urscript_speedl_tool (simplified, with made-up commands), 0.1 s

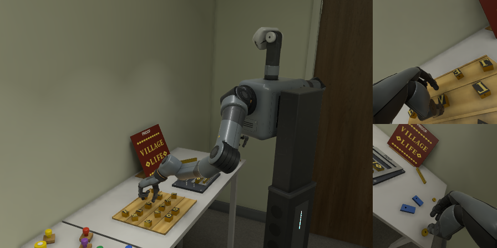R 357 687 2014, -1 100 1, -90 -2 44, 16, tips 17 31 124, 25 63 125, 6 63 125, -13 41 67. L -164 756 1414, -4 100 2, 99 4 -17, 20, tips 17 -21 124, 26 -72 125, 6 -44 75, -13 -40 66. Base. Camera 1613, 1 27 96, 100 -2 0

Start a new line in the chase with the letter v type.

right: speedl(in_tool([0.000, 0.000, 0.000, 0.00, 0.00, 0.00]), a=5)
right: rq_move(213)
right: set_thumb([0.000, 0.000, 0.000])
right: set_index([0.000, 0.000, 0.000])
right: set_middle([0.000, 0.000, 0.000])
right: set_ring([0.000, 0.000, 0.000])
left: speedl(in_tool([0.009, 0.003, 0.046, 0.00, 0.00, 0.00]), a=5)
left: rq_move(201)
left: set_thumb([0.000, 0.000, 0.000])
left: set_index([0.000, 0.000, 0.000])
left: set_middle([0.000, 0.000, 0.000])
left: set_ring([0.000, 0.000, 0.000])
set_base([0.000, 0.000, 0.00])
